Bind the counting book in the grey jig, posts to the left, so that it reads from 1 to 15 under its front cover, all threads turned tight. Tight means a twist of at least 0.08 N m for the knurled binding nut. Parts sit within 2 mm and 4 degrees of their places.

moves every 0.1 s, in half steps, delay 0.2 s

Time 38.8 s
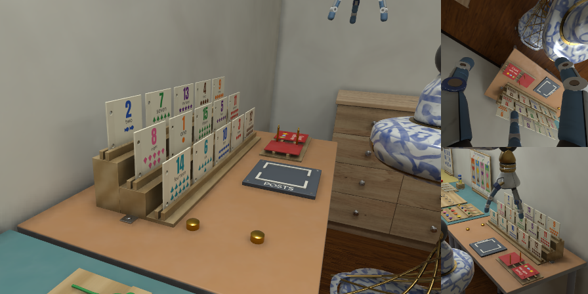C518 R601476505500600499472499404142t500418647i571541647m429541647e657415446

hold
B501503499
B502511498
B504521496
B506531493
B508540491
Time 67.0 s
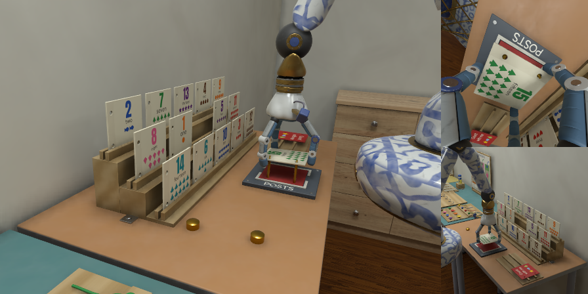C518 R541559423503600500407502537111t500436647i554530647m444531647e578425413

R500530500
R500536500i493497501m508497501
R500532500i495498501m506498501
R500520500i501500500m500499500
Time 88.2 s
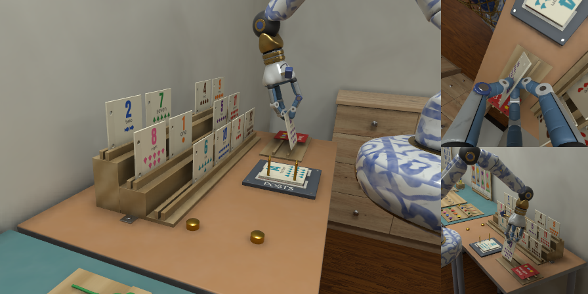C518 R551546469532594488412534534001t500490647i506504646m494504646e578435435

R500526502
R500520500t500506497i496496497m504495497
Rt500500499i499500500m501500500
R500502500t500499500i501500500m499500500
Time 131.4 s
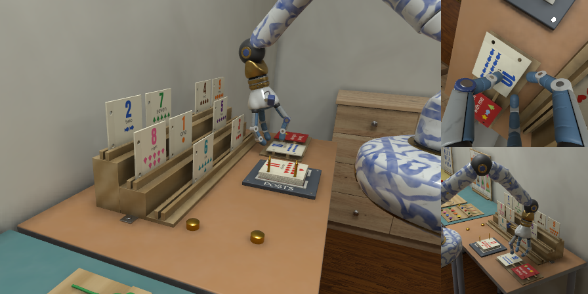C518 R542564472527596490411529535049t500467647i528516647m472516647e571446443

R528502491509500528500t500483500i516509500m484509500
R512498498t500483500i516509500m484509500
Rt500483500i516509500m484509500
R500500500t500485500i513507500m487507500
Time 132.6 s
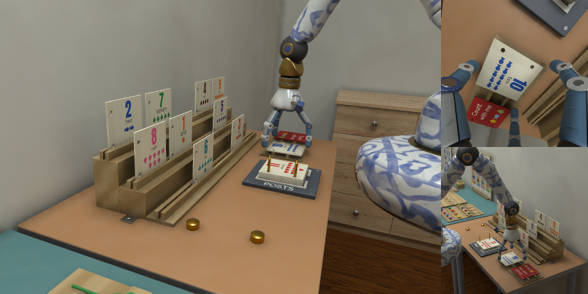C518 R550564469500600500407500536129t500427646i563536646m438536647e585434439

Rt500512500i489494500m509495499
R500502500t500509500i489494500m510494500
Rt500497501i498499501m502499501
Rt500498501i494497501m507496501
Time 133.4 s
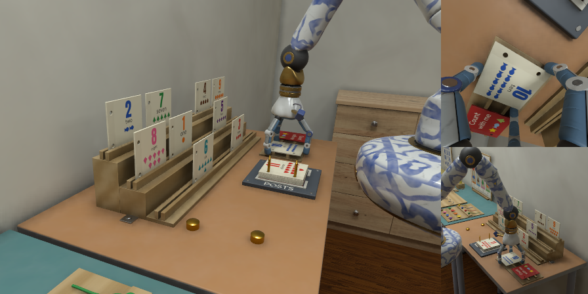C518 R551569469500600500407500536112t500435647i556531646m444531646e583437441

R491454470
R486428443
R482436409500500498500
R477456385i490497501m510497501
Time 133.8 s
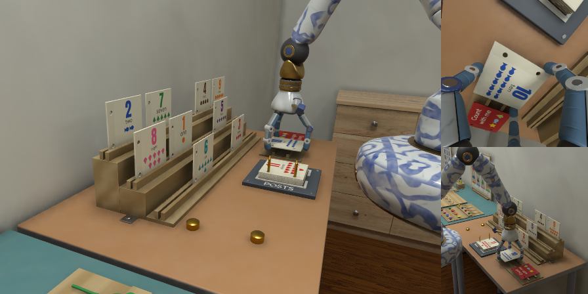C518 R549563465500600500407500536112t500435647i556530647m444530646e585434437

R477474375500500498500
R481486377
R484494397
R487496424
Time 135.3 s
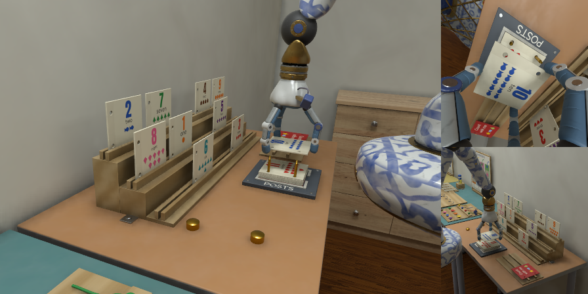C518 R542553427501600500407501537112t500435647i556531647m444530646e585422412

R491516482
R496516488
R500518494
R500518498
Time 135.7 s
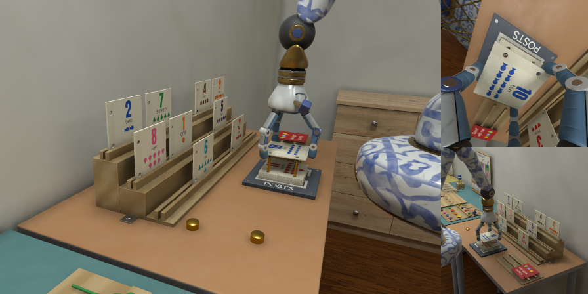C518 R541556423501600501407501536112t500435647i556531647m444531646e582423412

R500512500
hold
hold
hold
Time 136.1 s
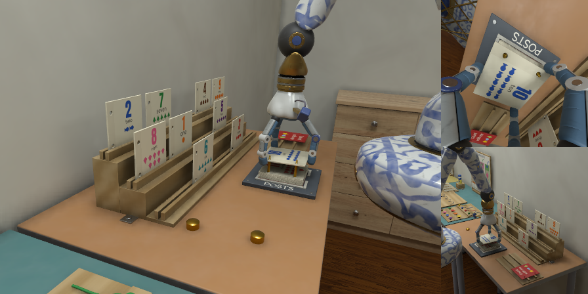C518 R541559423501600500407501536112t500435647i556531647m444531646e579425413

R498526500
R498546500t500502501i492498501m508498501
R498536500t500501500i497499500m503499500
R500514500t500499500i500501500m499500500
Ri501501500m499501500
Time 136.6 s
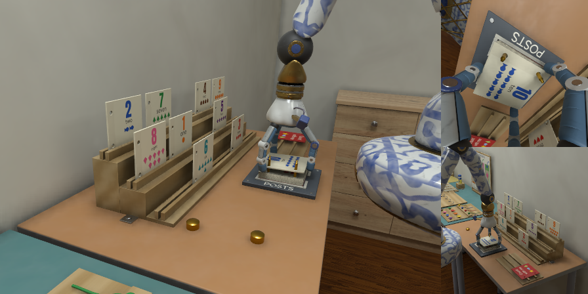C518 R541564423501600500407501536112t500435647i556531647m444531647e575428415

Rt500498500i502502500m498501500
Rt500498500i502502500m498502500
Rt500496500i503502500m497502500
Rt500497500i503502500m497502500
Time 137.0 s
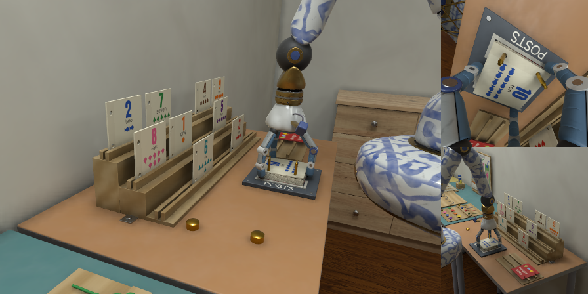C518 R540566423501600501407501536117t500433647i558532647m442532646e573429415

R500490502i502502500
R500458502m500501500
R496426508t500506499i497499500m504499500
R485410533t500512499i492496500m509496500
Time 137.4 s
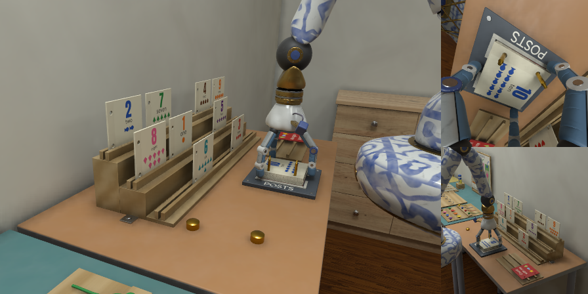C518 R540564423501600501407501537124t500430647i560534647m439534646e577427414

R472408557t500511500i490495500m511494500
R463408574t500508500i490494500m511494500
R455412584i490494500m511494500
R450420596t500504500i490494500m511494500
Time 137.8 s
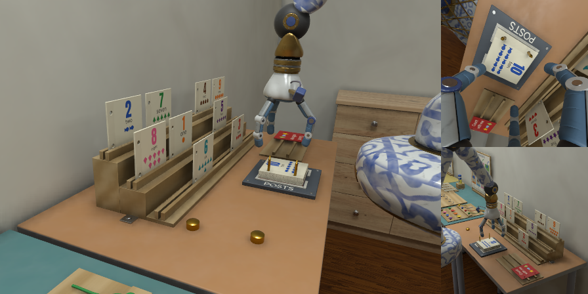C518 R537548430500600500407500536106t500440647i554531647m447530646e586422412

R448434604t500505500i490494500m511494500
R446450610t500507500i490494500m510494500
R443462614t500508500i489494500m510494500
R441470618t500509500i489494500m510494500
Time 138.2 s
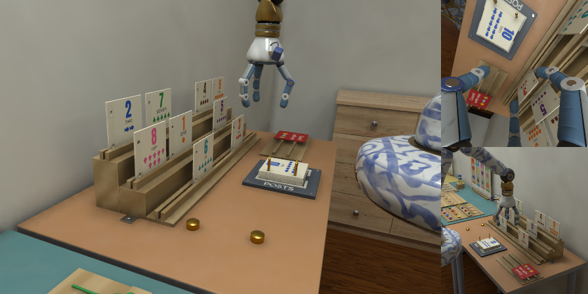C518 R527531449501600500407501536083t500446647i542524647m460523646e587423417

R443474620t500512500i489494500m510494500e457558572
R443474620502500502500t500512500i489494500m510494500
R445476618t500512500i489494500m510494500
R448480606t500512500i495497500m505498500
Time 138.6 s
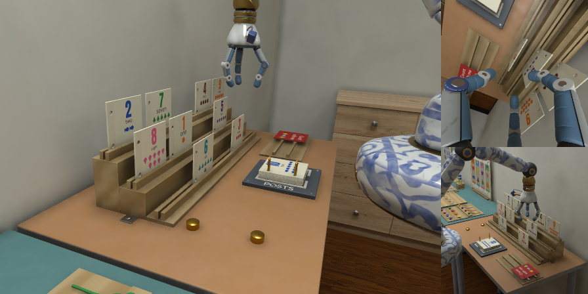C518 R515523474501600500407501536056t500457647i529517647m472516647e578433431

R454488592t500512500i496497500m504498500
R465502563500500502500t500502499i496498499m504498499
R473516535t500503498i491495497m509495497
R485514515t500504500i499500500m501500500
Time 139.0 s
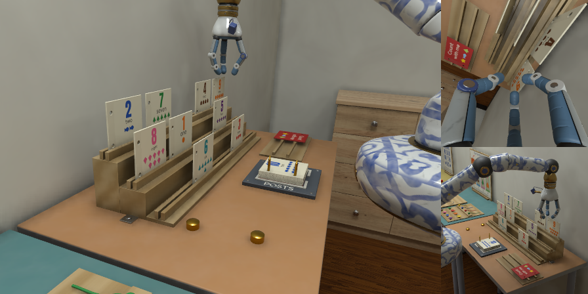C518 R504519497501600500407501536033t500473647i520512647m480512647e566454445

Rt500504500i498499499m502499499
Rt500506499i495497498m504497498
Rt500502501i503501501m497501501
R498504500t500501500i499499500m500499500
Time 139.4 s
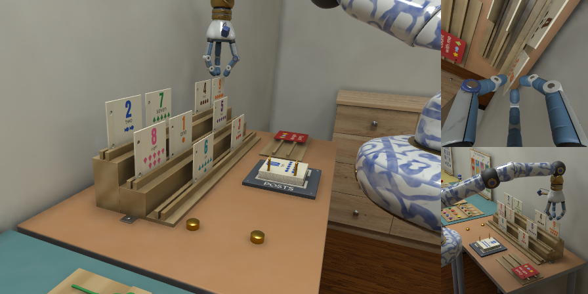C518 R500521501500600499407501536023t500477646i516509646m485509646e561464448

R496524498502500502500t500502501i501501502m499501502
R494542498t500501500i499500500m501500500
R496532498t500505498i495497498m505498498
R498514500t500504500i497498500m503499500
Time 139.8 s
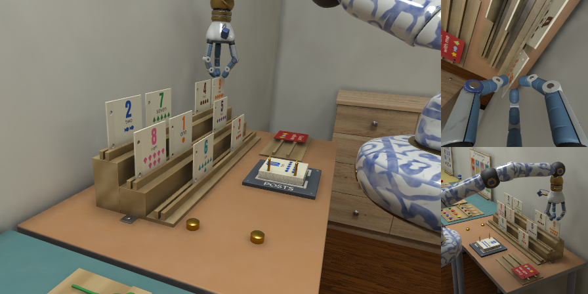C518 R499524501500600500407499536019t500481646i515508646m485508646e561463448

R500502500m502499501
R502502500t500502502i498499502m501499502
Rt500504501i497498501m502498501
Rt500505500i496498500m504498500
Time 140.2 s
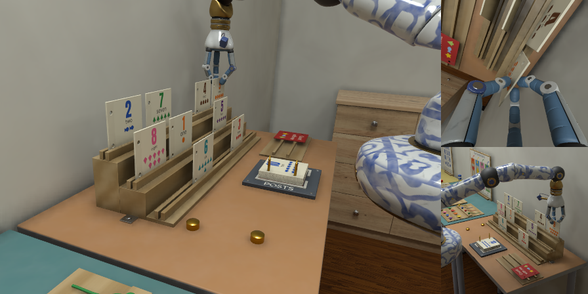C518 R499528501499600501407499536013t500485646i512507646m488507646e561463448

Rt500506500i495497500m505497500
Rt500502500i495497500m505497500
R500496500t500500499i500499499m505497499
R502472498t500504498i497497498m503498498
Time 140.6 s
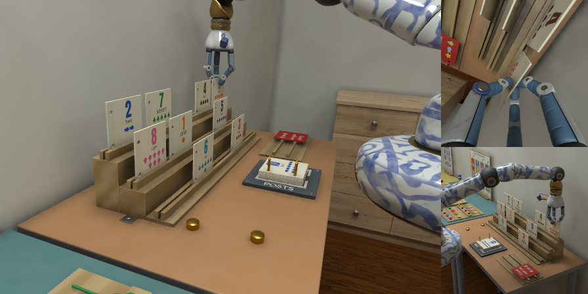C518 R499528501499600501407499536005t500489647i509505647m491506647e562463448

R506444496t500509496i492495495m506496496
R520420491498500498500t500513495i488493493m509494494
R537416482498500494500t500513494i487492492m511492493
R561448470498500492500i488491492m511492492
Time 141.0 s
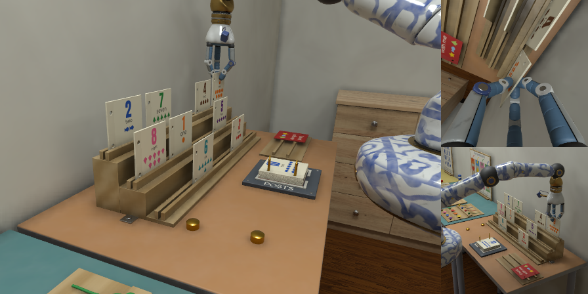C518 R500522501499600501407499536002t500489647i507505647m493505647e562462447

R578486459498500492500t500511494m511491492
R588516452498500492500
R590542448496500492500
R592562446496500490500
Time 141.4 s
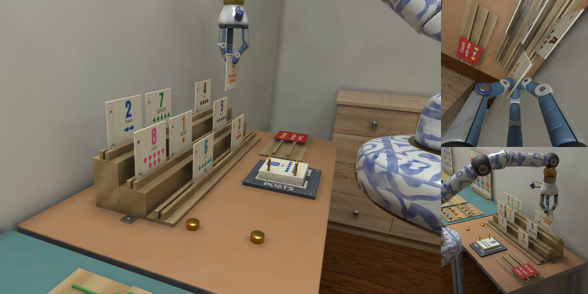C518 R512511495504600499407504536000t500491647i506505647m494505646e571446442

R590570446496500488500
R584576447493500482500
R578580447491500476500
R568580449489500474500
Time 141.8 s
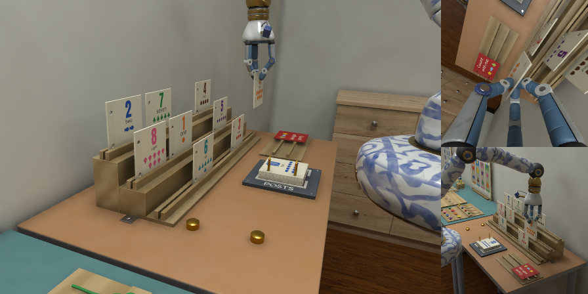C518 R534524482511599497407512536000t500491647i506505647m494505646e583431433

R558576452489500474500
R543562464491500480500
R523542483496500490500
R510524494
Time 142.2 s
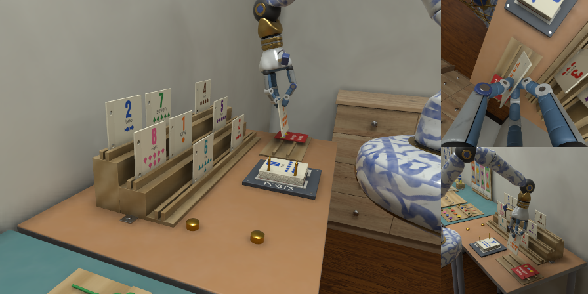C518 R547540472527596490411528535000t500491647i506505647m494505646e581433433

R502510498500500498500
Ri489490492m510491493
hold
hold
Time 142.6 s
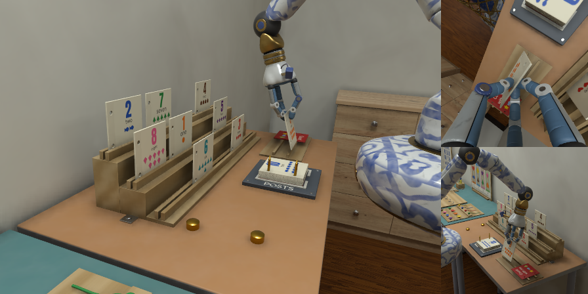C518 R551546469531594488412534534000t500491647i506505647m494505646e579435435

R500510500
R502522500
R502526500500500498500
R502524500t500509496i492492495m507493495
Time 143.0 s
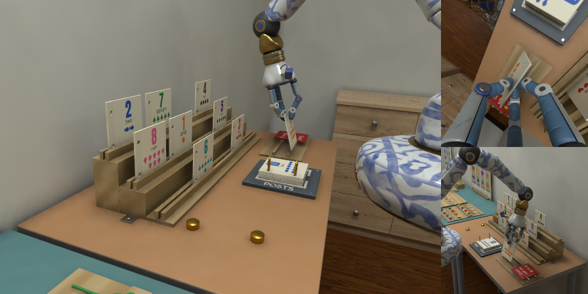C518 R551547469531594488412534534000t500491647i506504647m494505646e579435435

R502514500t500503498i497497498m503498498
Rt500499500i501500500m499500500
Rt500499500i501501500m499501500
Rt500499500i502501500m498501500
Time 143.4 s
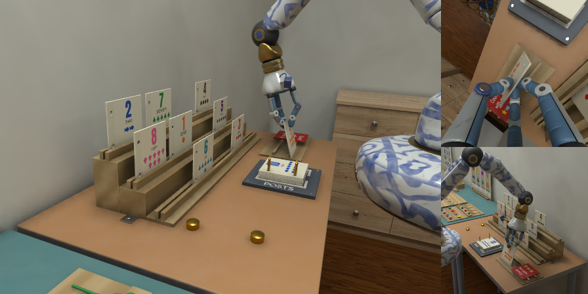C518 R551551469532594488412534534002t500489647i507505647m493505646e577437437

R500500500t500498500i502501500m498501500
Rt500495499i506503499m495502499
Rt500491499i509504500m491504500
Rt500494499
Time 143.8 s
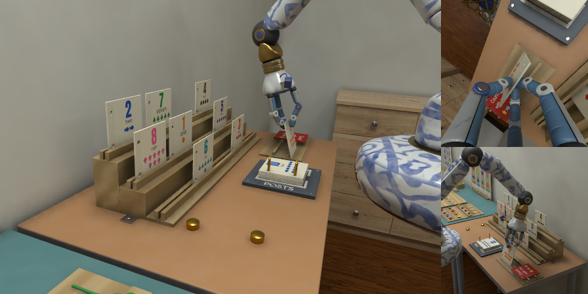C518 R551551469532594488412534534006t500487648i508506647m492506647e577437437

hold
Ri502501500
hold
R498502500t500497500i503501500m497501500
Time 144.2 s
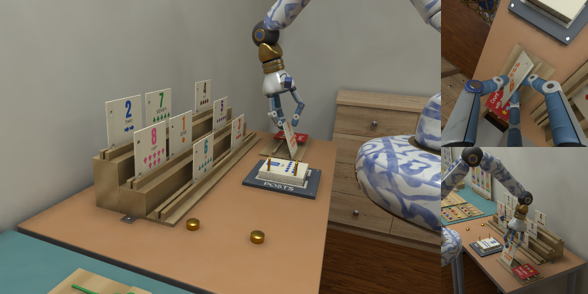C518 R551551469532594488412534534022t500480646i516510647m484510646e577437437

R484512505t500494500i506503500m495503500
R472526509t500498500i502501500m498501500
R470536511t500494500i505503500m494503500
R474542509t500497500i502502500m497501500e481534525
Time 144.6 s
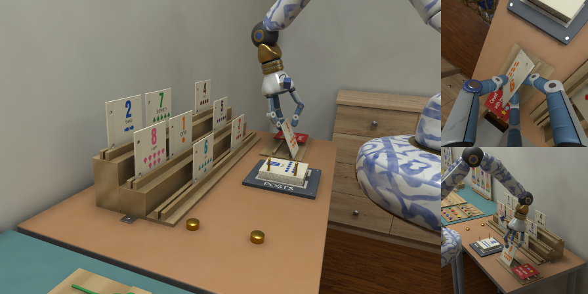C518 R549553470532594488412534534031t500476646i520512647m480512647e574440439

R482544507500500502500t500492500i507504500m493504500e485532523
R486542505t500498500i503501500m498501500
R482522507t500494500i506503500m494503500
R482500505502500504500t500498500i503501500m498501500
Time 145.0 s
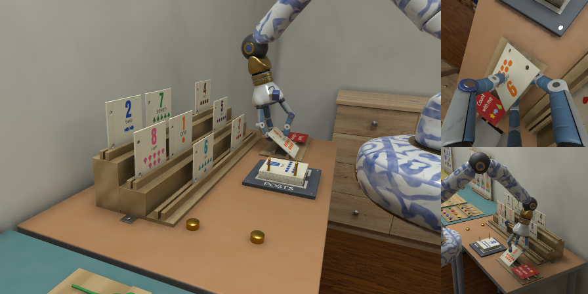C518 R544563472532594488413535534042t500470646i525515647m475514647e570448443

R504490498507498518500t500493500i507504500m493504500
R530490489511498534500t500489500i510506500m490506500
R543496486516500543500t500484500i513508500m486508500
R541500486516500541500t500483500i515509500m485509500
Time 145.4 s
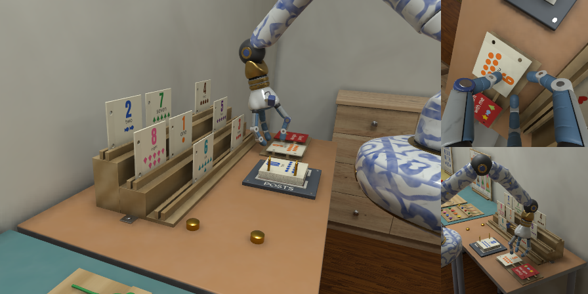C518 R543564472524597491410525534054t500465647i531517647m470517647e575442441

R528500489509500526500t500483500i516509500m484509500
R512500496502500510500t500483500i516509500m484509500
Rt500483500i516509499m484509499
Rt500486500i512507499m488507499
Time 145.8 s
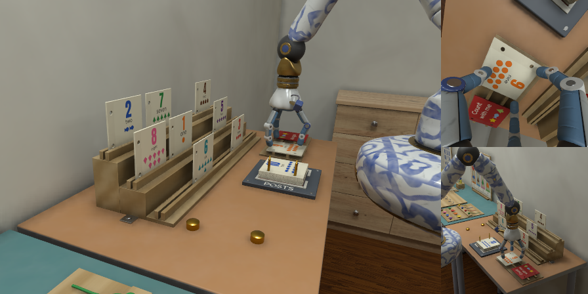C518 R550563469501600500407501536091t500446647i546527647m454527647e585434438

hold
Rm497502500
hold
Rt500501500
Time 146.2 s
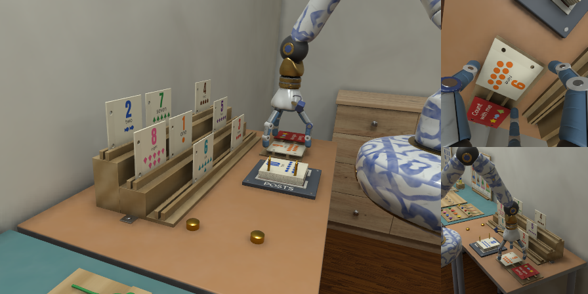C518 R550564469500600500407500536128t500427647i562536647m438536646e586434438

R502506500t500501500
R506524498500502500500
R508534498500504500500t500504500i496498500m504498500
R504524498t500510500i491495500m508495500
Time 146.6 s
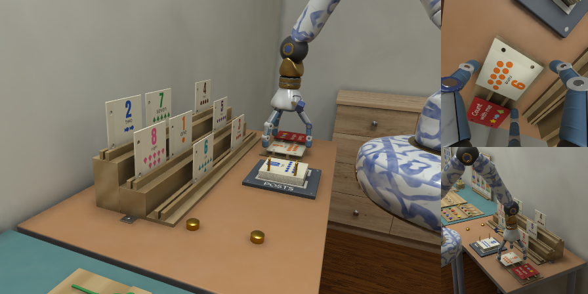C518 R550564469500600500407500536129t500427647i563536646m437536647e585434439

Rt500511500i489494500m510494500
R500500500t500508500i490494500m510494500
Rt500497500i498499500m502499500
Rt500498501i494497501m507497501
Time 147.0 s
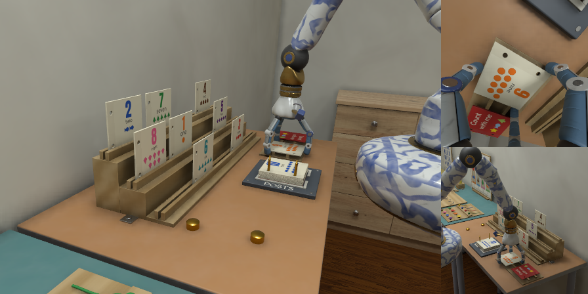C518 R551569469500600500407500537114t500435647i556532646m443533646e584436441

Rt500503501i490495501m510496501
Rt500504501m510495502
Ri490496501
R498488492
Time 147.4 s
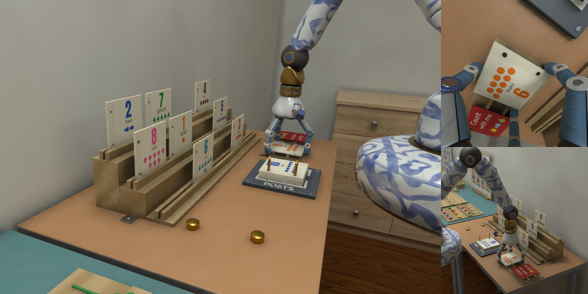C518 R551569469500600500407500537113t500434647i556530646m444531646e584436441

R491456470
R486430443
R480436411m510497500
R477456387
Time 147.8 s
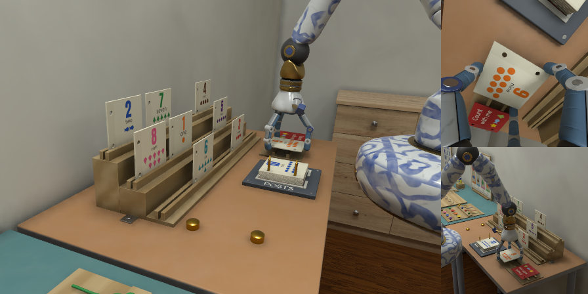C518 R550563465500600500407500537112t500434647i555530646m444530647e585434437

R477474375
R479486377498498498500i490497501
R482494397m510498501
R487496424
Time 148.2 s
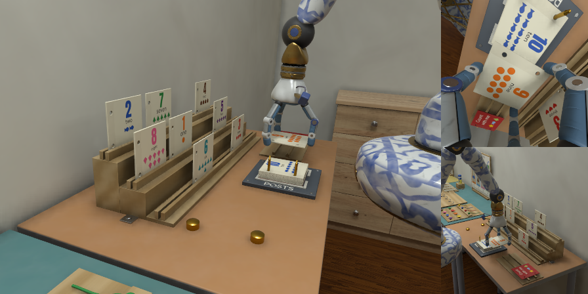C518 R545554441500600501407500537112t500434647i555530646m444530647e586424421

R492496456
R497498482
R500500496
hold
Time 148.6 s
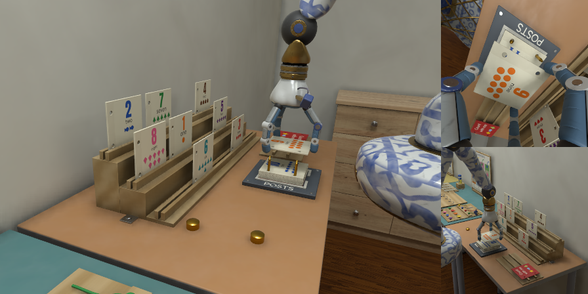C518 R542553427500600501407500537113t500434648i556530647m444531647e585422413

hold
R500500500
hold
Ri489498501
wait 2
R496506490
R491512480i490497501
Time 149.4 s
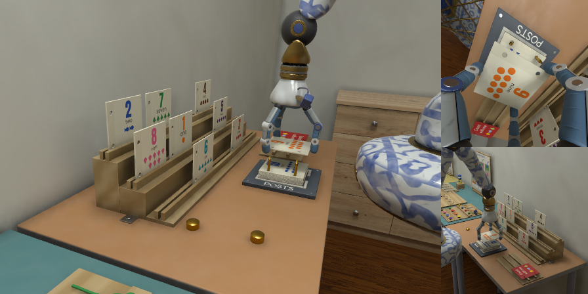C518 R542553427500600500407500537113t500434648i555531647m444531647e585422413

R491516480
R496516488
R498518494
R500516498
